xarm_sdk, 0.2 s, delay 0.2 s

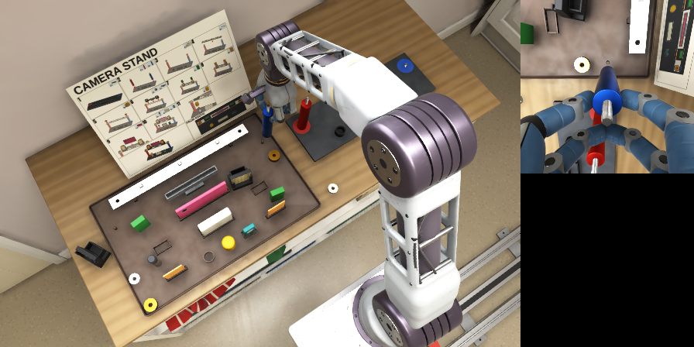R 823 -33 172, 0 0 -100, 100 3 0, 20, tips 18 -18 146, 18 19 146, -18 5 142, -18 -6 142. Camera 418 272 1097, 29 -19 -94, -54 -84 0
arm.set_servo_cartesian([823.2, -33.1, 172.2, 179.8, -0.1, 91.5])
arm.set_gripper_position(138)
arm.move_thumb(18.2, -17.5, 146.1)
arm.move_index(18.4, 18.9, 146.1)
arm.move_middle(-18.4, 4.6, 141.6)
arm.move_ring(-18.4, -6.2, 142.0)

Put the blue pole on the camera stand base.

arm.set_servo_cartesian([823.6, -88.4, 283.0, 179.7, -0.2, 105.6])
arm.set_gripper_position(37)
arm.move_thumb(18.2, 1.9, 137.2)
arm.move_index(18.4, -9.0, 133.2)
arm.move_middle(-18.4, -9.2, 134.2)
arm.move_ring(-18.4, 7.3, 134.5)
